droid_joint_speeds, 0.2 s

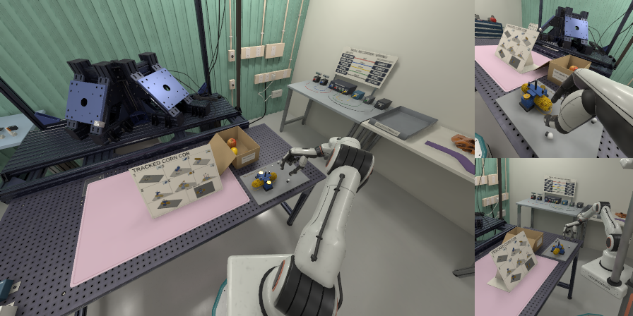R joints 34 60 63 -98 -102 117, 644 -165 120, -24 42 -88, 63 75 19, 20, tips 21 37 177, 22 95 178, 9 62 105, -14 57 94, -30 56 85. Torso joints 579. Base. Camera 24 153 848, 71 -2 -71, -3 -100 0

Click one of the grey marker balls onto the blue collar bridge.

[0.12, 0.15, -0.06, -0.04, 0.16, 0.41, 0.85, 0.000, 0.000, 0.000, 0.002, 0.005, 0.000, 0.000, 0.000, 0.000, 0.000, 0.000, 0.000, 0.000, 0.000, 0.000, 0.000, 0.000, 0.000, 0.00]
